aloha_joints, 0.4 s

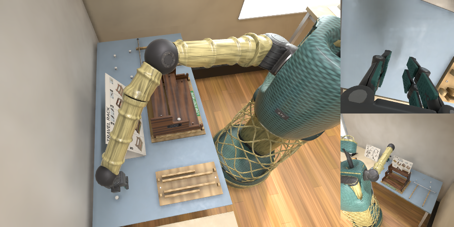R joints 110 19 26 70 138 51 -40, 915 -261 86, -1 0 -100, -87 49 1, 36. Torso joints 679. Base. Camera 823 10 1059, -31 -39 -87, -78 63 0
[1.918, 0.338, 0.457, 1.228, 2.408, 0.882, -0.691, 0.33, 0.679, 0.000, 0.000, 0.000]

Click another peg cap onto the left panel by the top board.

[1.787, 0.286, 0.505, 1.003, 2.430, 0.939, -0.761, 0.33, 0.679, 0.000, 0.000, 0.000]
